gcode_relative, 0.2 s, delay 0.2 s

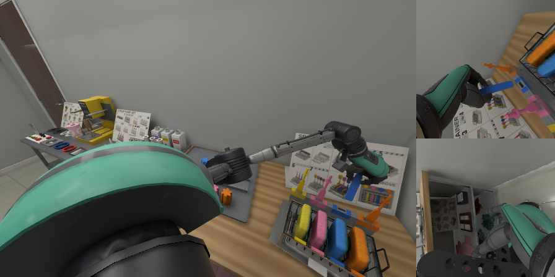R 74 -222 701, 55 83 -9, 57 -45 -69, 96, tips 15 -12 123, 21 106 124, 4 106 125, -13 107 122, -28 104 102. L 667 164 1043, 37 17 -91, -41 91 1, 5, tips 15 -33 124, 16 -61 125, 6 -45 63, -10 -42 56, -22 -42 51. Base. Head 63 28. Camera 61 81 1421, 38 79 -49, 89 -45 -4

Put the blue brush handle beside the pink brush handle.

T2 G91 G1 X0.0 Y0.1 Z-2.1 A0.0 B0.0 C0.0 S0.0
